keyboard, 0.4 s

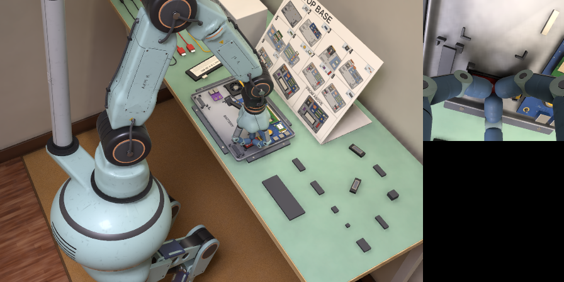R 118 1182 953, 1 100 0, 94 -1 34, 6, tips 0 -11 132, 9 5 132, -9 5 132. Base. Camera 1199, 0 78 63, 100 0 0

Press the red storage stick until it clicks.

> a2 r4 s1 q1 z7 thumb 0 -6 0 index 5 3 0 middle -5 3 0
